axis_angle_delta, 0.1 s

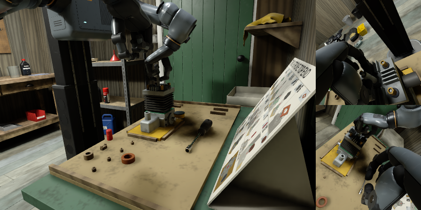R 545 -286 285, 0 0 -100, -5 100 0, 0, tips 17 35 107, 25 57 109, 6 44 75, -13 40 67. L 451 -35 193, 0 -1 -100, 96 26 0, 1, tips 17 -34 108, 25 -58 109, 6 -45 64, -13 -42 57. Base. Camera 848 -650 301, -53 81 -26, 84 54 -5

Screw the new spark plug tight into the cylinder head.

right position: 0.0 0.1 0.0; thumb: 0.0 0.1 -0.1; index: 0.0 0.0 0.0; middle: 0.0 0.0 0.0; ring: 0.0 -0.1 -0.1
left position: 0.2 0.0 0.1; rotation: 0.03 0.01 1.00 21.5; gripper: 0.0; thumb: 0.0 -0.3 -0.2; index: 0.0 0.3 -0.2; middle: 0.0 0.1 1.1; ring: 0.0 0.2 1.0
base: 0.0 0.0 -0.1
